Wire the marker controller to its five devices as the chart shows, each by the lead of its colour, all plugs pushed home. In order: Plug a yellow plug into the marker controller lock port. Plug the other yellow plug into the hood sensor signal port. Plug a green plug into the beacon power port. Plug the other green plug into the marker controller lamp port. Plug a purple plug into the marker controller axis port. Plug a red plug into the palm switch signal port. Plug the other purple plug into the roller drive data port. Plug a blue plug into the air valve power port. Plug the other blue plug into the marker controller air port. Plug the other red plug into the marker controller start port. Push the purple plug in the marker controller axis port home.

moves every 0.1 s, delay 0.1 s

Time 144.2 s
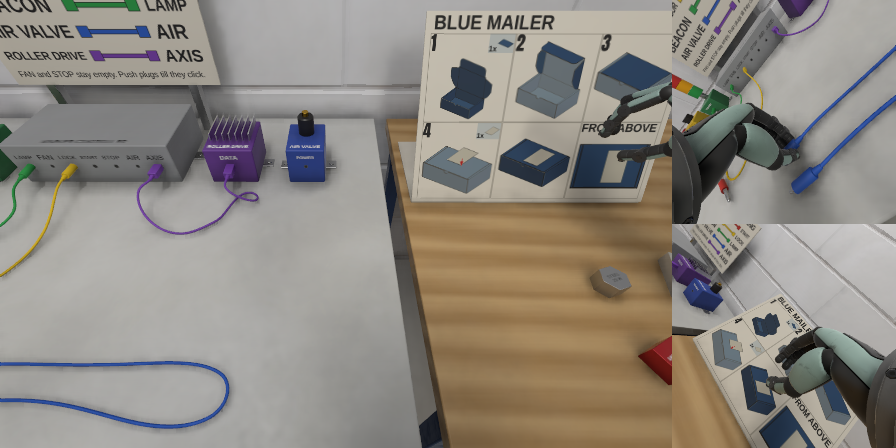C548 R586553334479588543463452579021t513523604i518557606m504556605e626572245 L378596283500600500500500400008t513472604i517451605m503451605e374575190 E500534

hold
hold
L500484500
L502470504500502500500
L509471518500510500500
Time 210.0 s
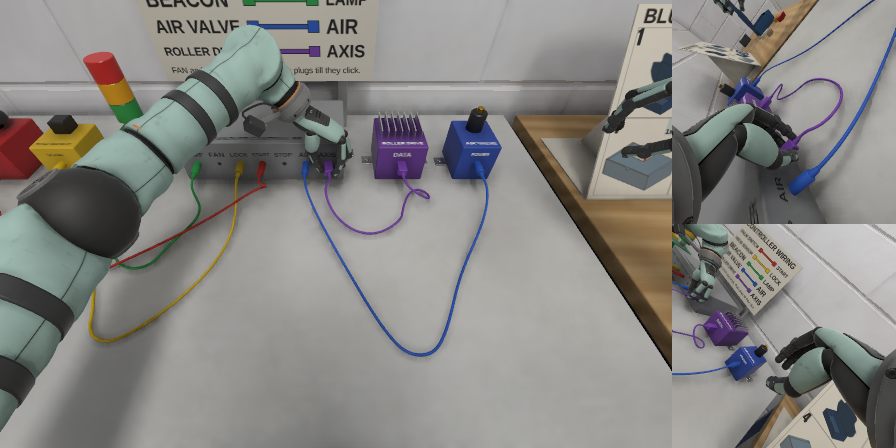C549 R586551333479588543463452579021t513523604i518557606m504556605e626570244 L495587362501600500400501501011t511473604i521450606m502447606e437552302 E500534

Lt500506500i499493500m500495500
Lt501506500i497490500m501494500
Li497491499m501497499
Lt502502500i497497500m501500500
L498496496i499501500
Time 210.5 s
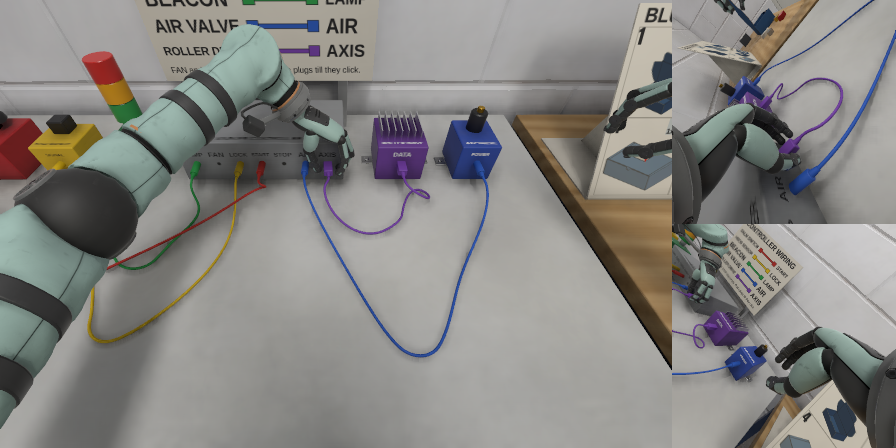C549 R586551333479588543463452579021t513523604i518557606m504556605e625570244 L494587362501600500400501501025t511478604i519441605m503441605e437552301 E500534

L499485492m500501500
L498474487i500502500
L492471475500498499500e467493496
L482473465500495497500e449499491
L466478469500490493500
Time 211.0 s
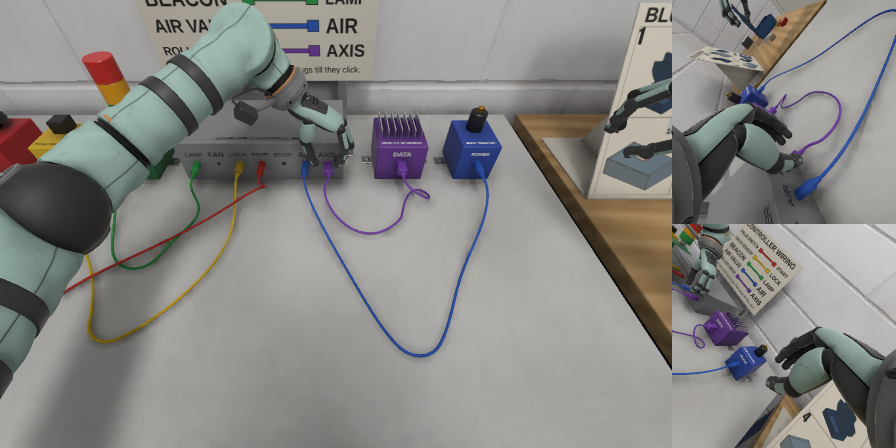C549 R585551333479588543463452579021t513523604i518557606m504556605e625570244 L493578356501600501400501499024t513479604i518442605m503442605e427549301 E500534

L452481479500485490500
L446482486501483489500
L446483487501483489500
L446483487502483489500
L446483487503483489500
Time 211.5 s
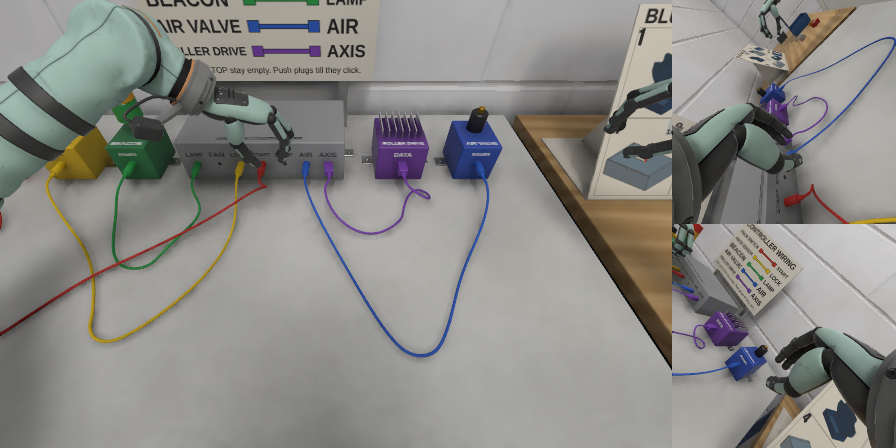C549 R586551333479588543463452579021t513523604i518557606m504556605e626571244 L470568345517598506405518473024t513479604i518442605m503442605e395552287 E500534

L446483487504482489500
L446483487505482490500
L446484487505483491500
L446484487506483491500
L446483486507482491500
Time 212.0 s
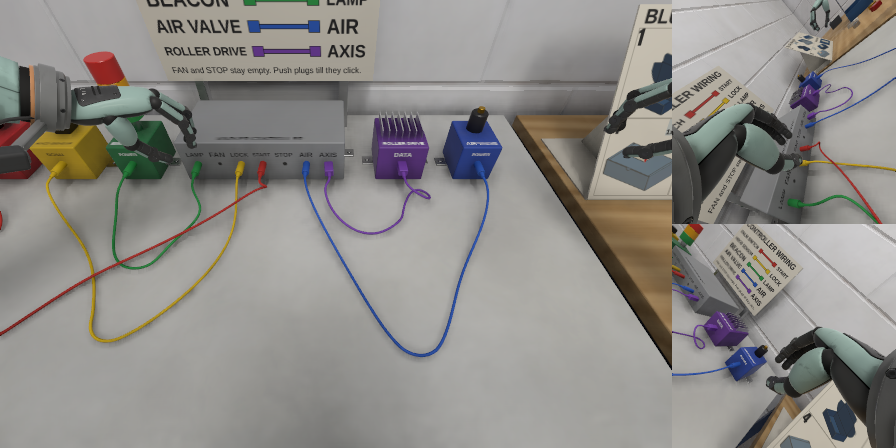C549 R586551333479588543463452579021t513523604i518557606m504556605e626571244 L442559340531592522425538447024t513479604i518442605m503442605e372550261 E500534

L447483486507482492500
L449484487508483493500e488495451
L450484487509483494500e492516459
L448484487509482494500
L450484487509483495500
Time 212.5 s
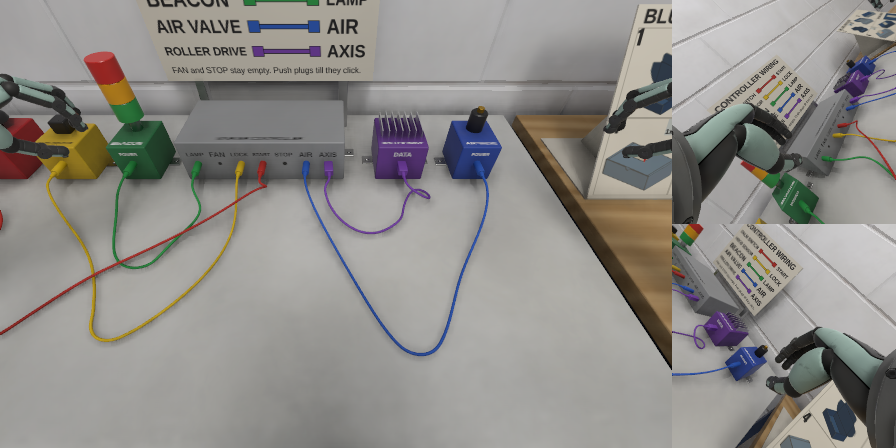C549 R586551333479588543463452579021t513523604i518557606m504556605e626571244 L414550334533582546452557433024t513479604i518442605m503442605e363547233 E500534

L468490491505489497500
L488495496
hold
hold
hold
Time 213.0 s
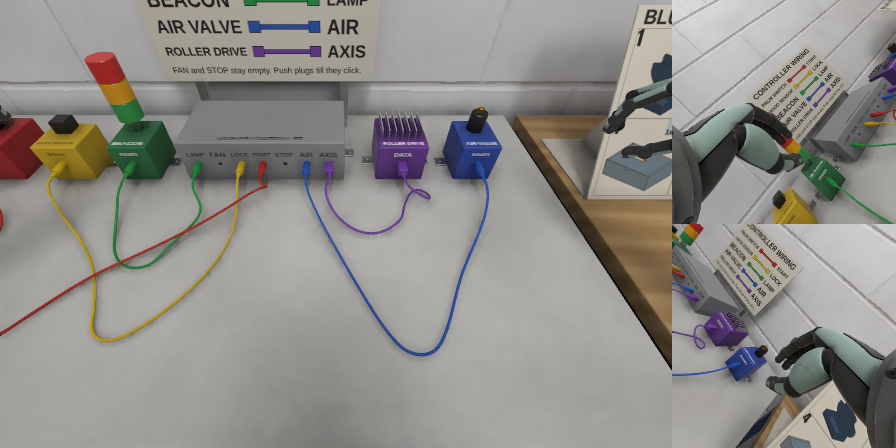C549 R586551333479588543463452579021t513523604i518557606m504556605e626571244 L400546331529577557466564431024t513479604i518442605m503442605e362554224 E500534

hold
hold
L500499499
hold
hold
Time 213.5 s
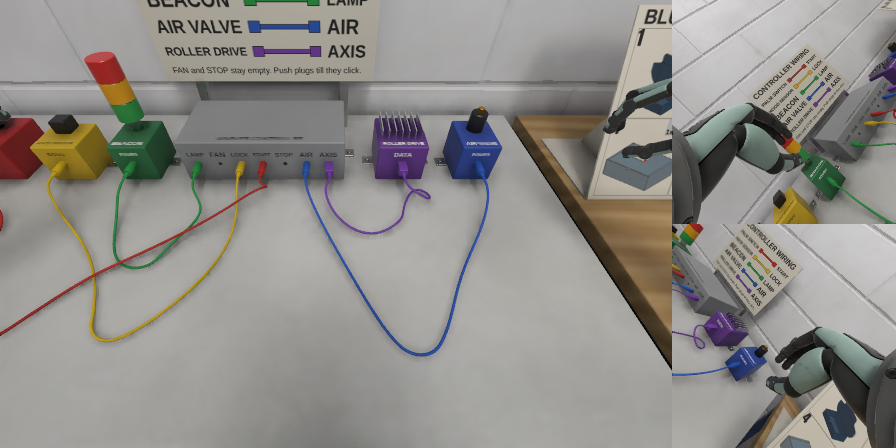C549 R586551333479588543463452579021t513523604i518557606m504556605e626571244 L400546331529577557466564431024t513479604i518442605m503442605e362554224 E500534

hold
hold
hold
hold
hold
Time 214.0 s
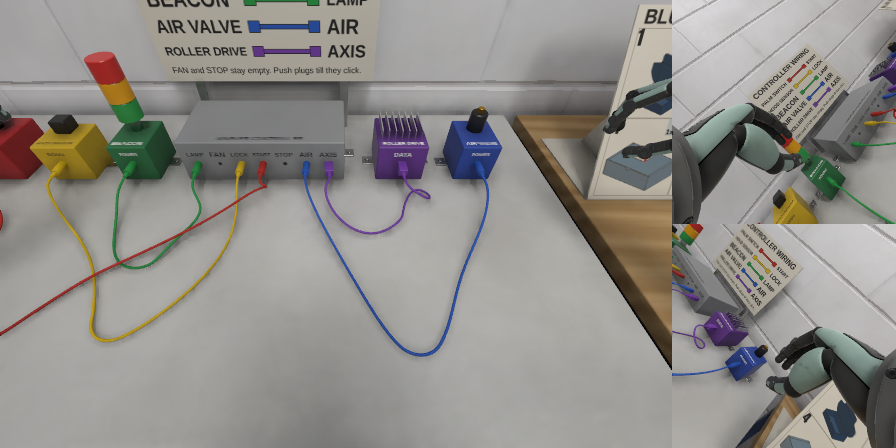C549 R586551333479588543463452579021t513523604i518557606m504556605e626571244 L400546331529577557466564431024t513479604i518442605m503442605e362554224 E500534

done
